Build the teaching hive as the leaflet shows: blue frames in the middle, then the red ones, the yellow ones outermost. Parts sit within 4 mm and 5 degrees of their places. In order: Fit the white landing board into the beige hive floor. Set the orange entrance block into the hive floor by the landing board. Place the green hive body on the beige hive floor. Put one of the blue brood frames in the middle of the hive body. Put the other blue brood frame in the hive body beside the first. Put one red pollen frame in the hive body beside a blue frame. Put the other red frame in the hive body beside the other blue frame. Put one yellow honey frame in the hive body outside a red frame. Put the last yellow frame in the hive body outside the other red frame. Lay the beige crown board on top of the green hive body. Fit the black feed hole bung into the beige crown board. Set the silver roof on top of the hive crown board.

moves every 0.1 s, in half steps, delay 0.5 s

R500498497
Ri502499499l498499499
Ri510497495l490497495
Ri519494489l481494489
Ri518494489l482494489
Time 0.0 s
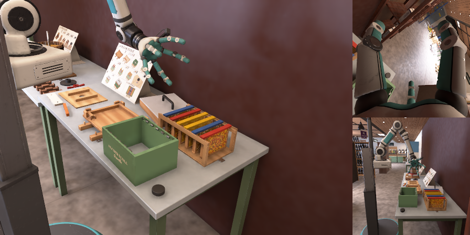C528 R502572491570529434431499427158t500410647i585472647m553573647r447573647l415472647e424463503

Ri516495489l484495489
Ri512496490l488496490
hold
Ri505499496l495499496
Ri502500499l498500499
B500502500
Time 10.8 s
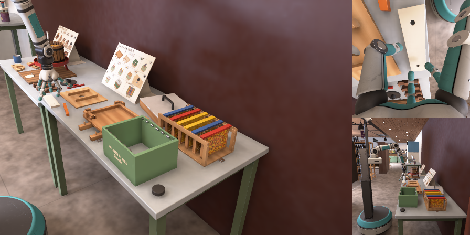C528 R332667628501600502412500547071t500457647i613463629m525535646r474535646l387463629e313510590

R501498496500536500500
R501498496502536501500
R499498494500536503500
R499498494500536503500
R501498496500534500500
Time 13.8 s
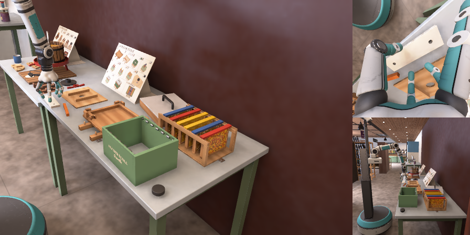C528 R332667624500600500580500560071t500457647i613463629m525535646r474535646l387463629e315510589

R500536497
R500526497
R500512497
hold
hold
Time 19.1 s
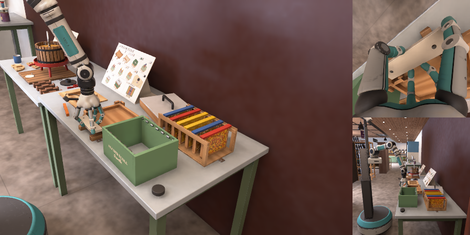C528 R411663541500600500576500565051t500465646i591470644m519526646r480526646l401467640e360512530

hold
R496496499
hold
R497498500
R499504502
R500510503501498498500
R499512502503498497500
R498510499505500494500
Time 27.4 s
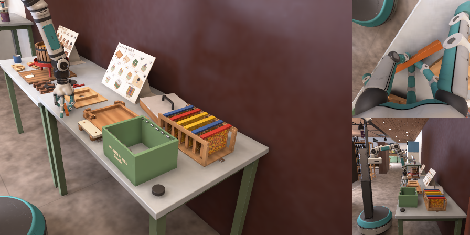C528 R362675597500600499589501545014t500484648i609465633m509513647r492512648l389464631e338516574

R539454457500494500500i499501501l506502504
R553454443500492500500r510479485l506502504
R562454435500492500500
R565456432500492500500i499500500m491482487l504501502
R566458430500492500500l504501502
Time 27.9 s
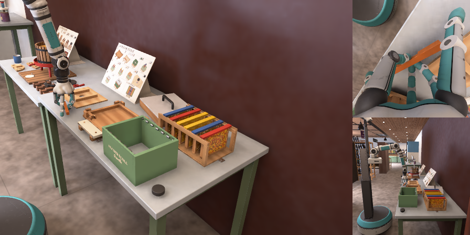C528 R363671597500600499589500545010t500486646i602467639m507511645r494511646l396466637e338512573

R567460429500490500500
R569464430500490500500i496501502r509479486l504501502
R572474432498492499500i494502503l504501502
R578484435498492499500
R580500439500490500500i494502503m492482487l503501501
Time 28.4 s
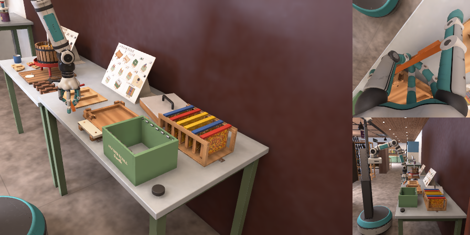C528 R377659581500600500586500551010t500486646i600468640m507511645r494511646l403469642e345502559

R581514443500490500500i495502503r509478485
R579528452498492499500
R572534461498494499500
R553530471498494499500
R535522483500496497500
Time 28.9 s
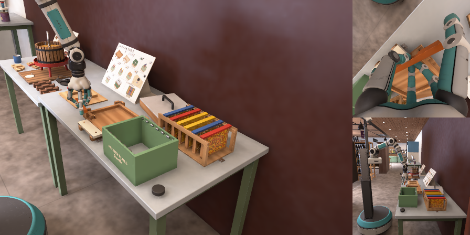C528 R397651562500600500581500559010t500486646i594469642m507511645r494511646l409470644e352499543

R516510493m493482488r508478486
R503500497
hold
hold
hold
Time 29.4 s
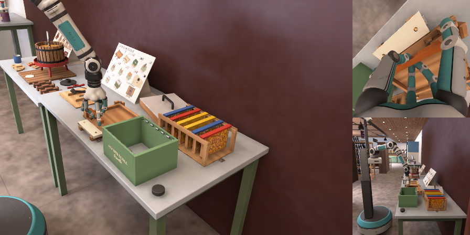C528 R417658550499600500576501565010t500486646i590471645m507511645r494510646l411471645e360513535

Rt500526481r507477485
R496498502
R496496502
hold
Rm494481488r507477485
R497498500
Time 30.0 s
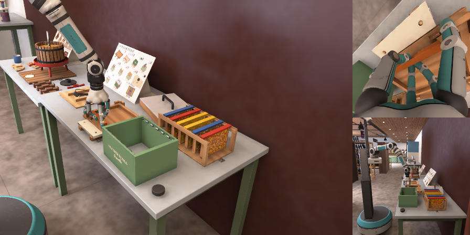C528 R420660549500600500576500565010t500486646i589471645m507511645r494510647l411471645e360516534

hold
R497498500500498500500
R499500502500496503500
R502504501
R500508500502500504500
R500506497m495481488r506477485
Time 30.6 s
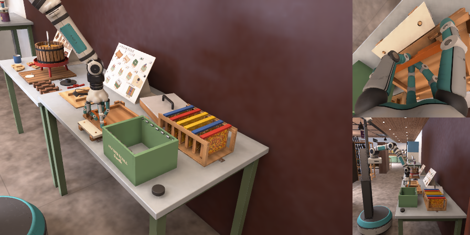C528 R420660549500600500576500565010t500486646i589471645m507511645r493510647l411471645e360515534

R502502494
R502504494498500499500
R498508499495500496500
R496514502495500493500
R496518502495500493500m495482489r505477486
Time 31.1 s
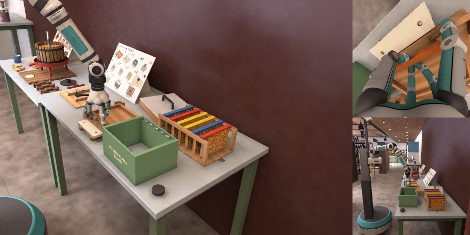C528 R420661550497600501575502566010t500486646i589471645m507511645r493510647l411471645e361518534

R494514501495500496500
R497506500
R497500500
hold
hold
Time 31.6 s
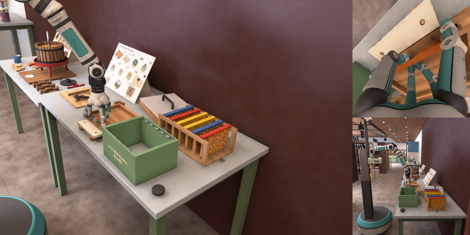C528 R420664549500600498575501566010t500486646i589471645m507510645r493510646l411471645e361520535

Rt500514491m497491495r504489494
Rt500500499m500499500r500499500
Rt500499500m500501500r499500500
Rm501501500r499501500
Rt500501499
Rt500500499m501501499r499501499
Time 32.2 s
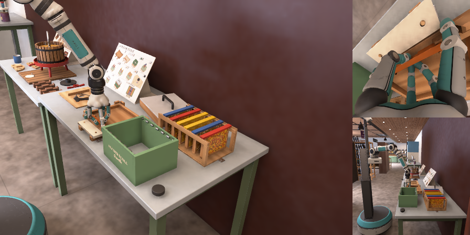C528 R420666549501600496575502566010t500486646i589471645m507510645r493510646l411471645e361521536

Rt500497499m503503499r497503499
Rt500496499r497503499
Rt500497500
Rt500499500i511496494m501501501r498503500l489497494
R498488499t500497501i516495490m503504502r496505501l484495491
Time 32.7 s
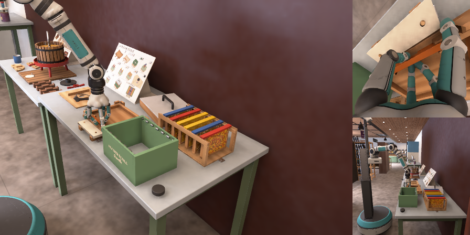C528 R420666549501600496575502566014t500483647i589471645m508512646r492512647l411471645e361521536

R498468499501500498500t500494501i516495489m505507502r495507501
R501448493505498491500t500490501i514495490m507509501r493509501l488496491
R503436481511498481500t500490500i509497492m507509500r493508500l490497492
R508430465515498473500i507498495r495506500
R519430446512500471500i504499497m503504500
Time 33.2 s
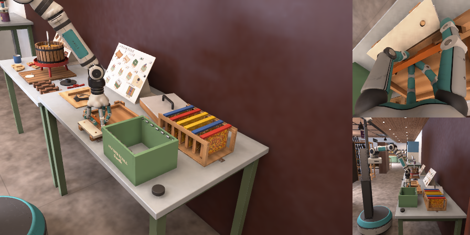C528 R420666549501600496575502566022t500479646i591471645m511515645r490515646l410470644e361521536

R529438431507504472500l498499498
R535448420504506477500
R538456414501506483500
R539462410502504491500
R540466408504504498500
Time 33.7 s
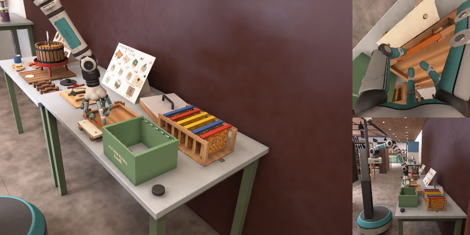C528 R422653546514599503573487567047t500468647i610464631m518525646r482525647l389464631e358505531

R542470410507504504500
R543474408513502506500
R543478405518500507500
R543484405520500504500
R544492407521498497500
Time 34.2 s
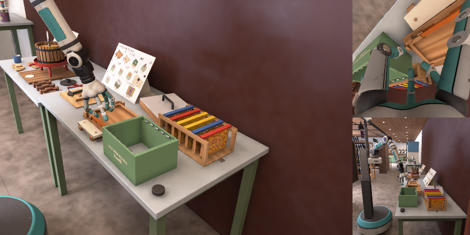C528 R433639524533594506572471563050t500467647i613464629m519527646r480527647l387463629e355495517

R544498409518496491500
R543504414514496486500
R536508429512496486500
R525506448506498487500
R514502470503500490500
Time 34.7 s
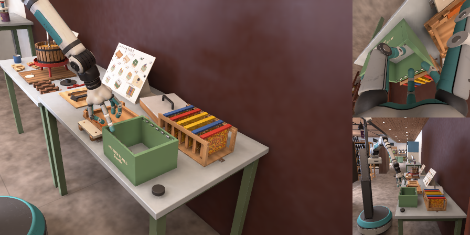C528 R445633498528594519574466558050t500467647i613464629m519527646r480527647l387463629e357500499

R503500487
hold
hold
R499498502
R499508502
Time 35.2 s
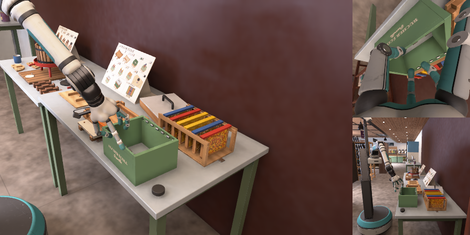C528 R456634478537588531568452555050t500467647i613464629m519527646r480527647l387463629e358515484

R499526504498500499500
R499544504
R500556503
R499562502
R497560500
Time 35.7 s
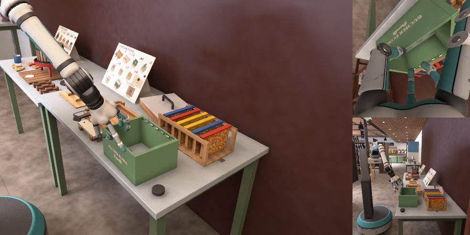C528 R457634476539587532567450555050t500467647i613464629m519527646r480527647l387463629e358516483

R497550500
R498536499
R498518499
R497506500
hold
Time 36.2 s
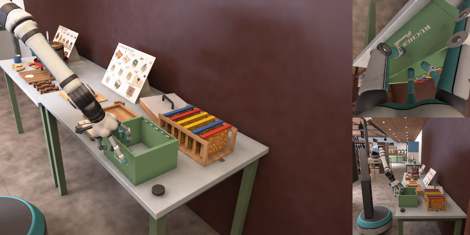C528 R457649476539587532567450555050t500467647i613464629m519527646r480527647l387463629e360527483

hold
Rt500504500m498498500r502497500
Rt500505500m497496500r503496500
Rt500505500r503496500
Rt500505500m497496500r503496500
Rt500505500m497496500r503496500
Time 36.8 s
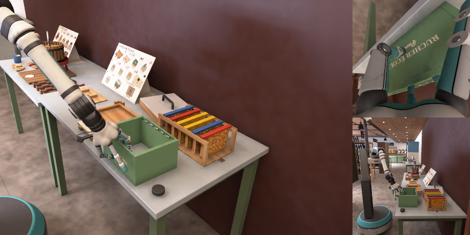C528 R457656476539587531567450555050t500467647i613464629m519527646r480527647l387463629e360535483

Rt500505500m497496500r503496500
Rt500505500m497496500r503496500
Rt500505500m497496500r503496500
Rt500505500m497496500r503496500
Rt500505500m497496500r504496500
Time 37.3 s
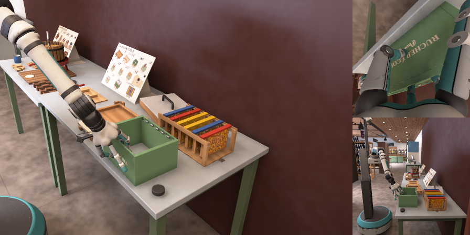C528 R457656476539587531567450555039t500473647i613464629m516523646r484522647l387463629e360535483

Rt500505500m497496500r504495500
Rt500501500m497496500r504495500
Rt500500499r501499499
Rt500514492i499500501m494490494r507490493l502501502
Rt500526483i496501504m488482486r513481485l504502504
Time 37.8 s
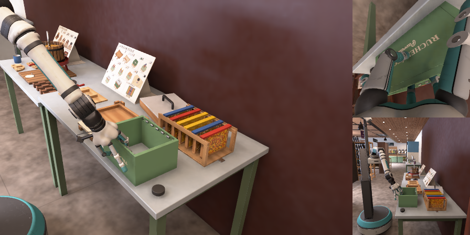C528 R457656476539587531567450555024t500481647i613464629m512517647r488517647l387463629e360535483

Rt500534475i493502506m484476479r517475479l506502505
Rt500531476i493502506r515475480l506502505
Rt500530477i494502505r513475480l506502505
R499484502503500497500t500529478i494502505m487475480r512474480l506502505
R498468499505500494500i494502505l506502505
R496446502m488475480l506502504
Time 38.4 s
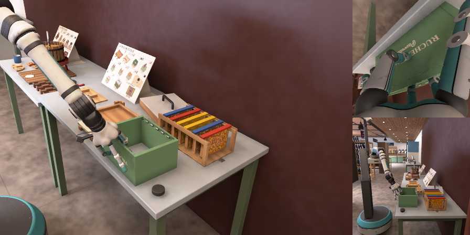C528 R457656476539587531567450555016t500484646i612464630m509514646r492514646l388464630e360535483

R493422512
R484410528
R473414551504498495500m488474480r511473480l504501502
R464430569l505502503
R459450580
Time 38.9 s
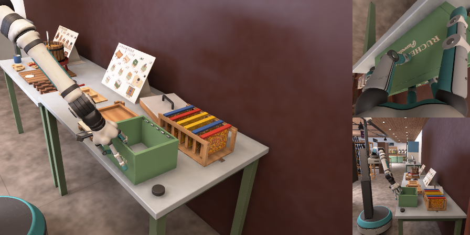C528 R457655477539586532567450555014t500486645i603467638m507514646r494514646l397467638e360533483

R457466586504498498500m489473479r511472479l505502503
R451476590
R450484591
R448490590503498497500
R450496588
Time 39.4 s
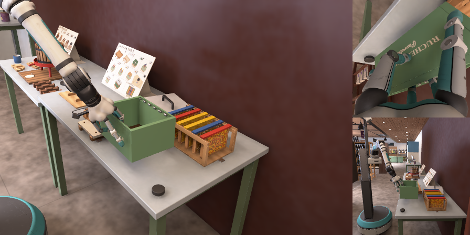C528 R452635487540586532566449555014t500486645i600468640m507514646r493514646l404469642e357508488

R448502587t500528479m490473480r510472480l501500500
R447504589505498497500
R447506589507498495500
R451506587507498495500r509472480l502500501
R452508582
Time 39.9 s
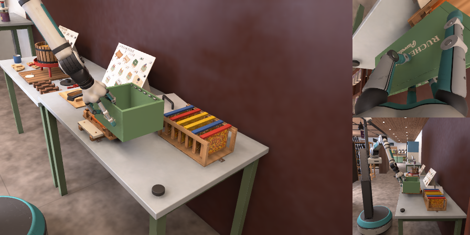C528 R439630512539586532566449555014t500486645i600468640m507514646r493514646l408471644e354494501

R459506568
R470506548
R483502527
Rm491473479r508471479
hold
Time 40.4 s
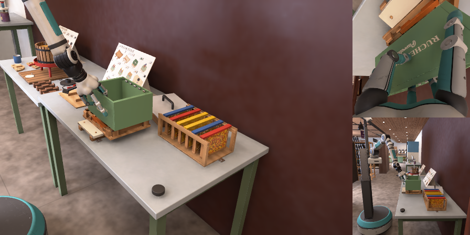C528 R426633537539585534565448556014t500486645i600468640m507514646r493514646l409471645e353490515

hold
hold
R497492500504498495500
R497494500m492472480r507471480
R500496500501500496500
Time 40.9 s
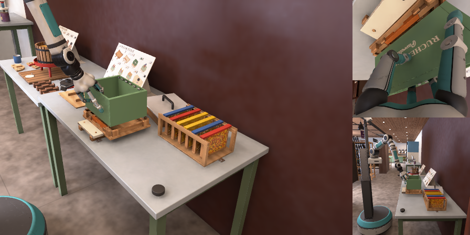C528 R419636549539585534565448556014t500486645i600468640m507514646r493514646l411471646e352490522

R500498500497500497500
R500498500496498499500
R502498501497498497500
R502500501497500497500
R499502504498500499500
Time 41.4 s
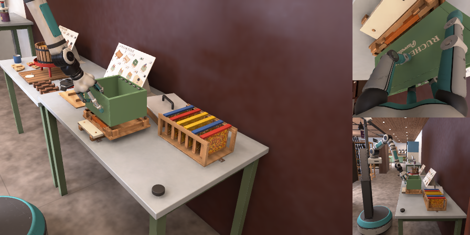C528 R419636549539585535564448556014t500486645i600468640m507514646r493513646l411471646e352490522

R498500506
R496498507t500528480m493472480r506471480
R500498503506500499500
R504502495509500502500
R505502497
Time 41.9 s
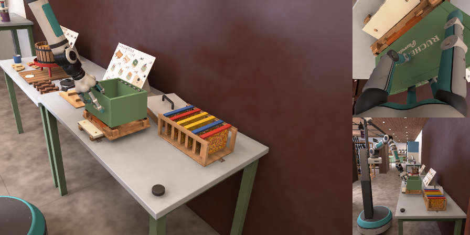C528 R420638549538588530564452559014t500486645i600468640m508513646r493513646l411471646e352491524

R504500501505500497500
R500502500505500494500
R497508497506498492500
R495510496m494472480r505471480
R495508496505500494500
